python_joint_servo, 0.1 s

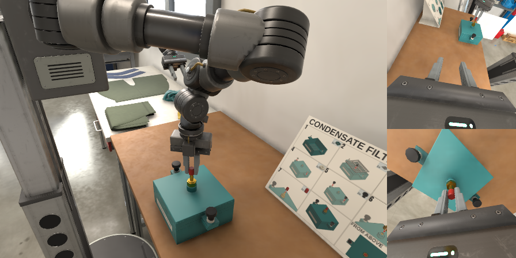R joints 85 40 -125 135 -64 -29 -55, 317 -274 991, 0 0 -100, 81 -58 0, 17. L joints 79 60 -104 100 -29 36 48, 487 240 1110, -2 -85 -53, -100 1 1, 40. Torso joints 931. Base. Camera 81 -813 1454, 36 80 -48, 91 -41 0
right.servo_j([1.487, 0.695, -2.182, 2.358, -1.110, -0.505, -0.957])
right.gripper.move(0.017)
left.servo_j([1.385, 1.053, -1.808, 1.741, -0.507, 0.625, 0.838])
left.gripper.move(0.040)
torso.move(0.931)
base.move(0.000, 0.000, 0.000)

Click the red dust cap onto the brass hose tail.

right.servo_j([1.478, 0.692, -2.181, 2.350, -1.107, -0.510, -0.961])
right.gripper.move(0.000)
